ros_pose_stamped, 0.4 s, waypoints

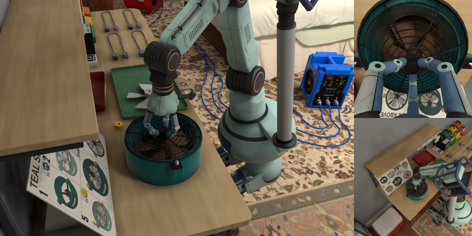R 358 234 120, 0 -1 -100, 46 89 -1, 25, tips 0 -23 145, 17 9 144, -17 10 145. Base. Camera 529 974 772, -22 -75 -62, -96 27 1
pose: {position: {x: 0.3581, y: 0.2337, z: 0.1201}, orientation: {x: 0.237, y: 0.971, z: -0.004, w: 0.002}}
gripper: {position: 0.0252}
thumb: {thumb_x: 0.0000, thumb_y: -0.0229, thumb_z: 0.1450}
index: {index_x: 0.0167, index_y: 0.0094, index_z: 0.1445}
middle: {middle_x: -0.0171, middle_y: 0.0099, middle_z: 0.1447}
base: {forward: 0.0000, left: 0.0000, turn_left: 0.000}

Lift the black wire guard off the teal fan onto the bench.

pose: {position: {x: 0.3582, y: 0.2344, z: 0.1524}, orientation: {x: 0.237, y: 0.971, z: -0.004, w: 0.002}}
gripper: {position: 0.0103}
thumb: {thumb_x: 0.0000, thumb_y: -0.0033, thumb_z: 0.1349}
index: {index_x: -0.0068, index_y: -0.0046, index_z: 0.1285}
middle: {middle_x: 0.0070, middle_y: -0.0045, middle_z: 0.1282}
base: {forward: -0.0001, left: 0.0002, turn_left: 0.000}
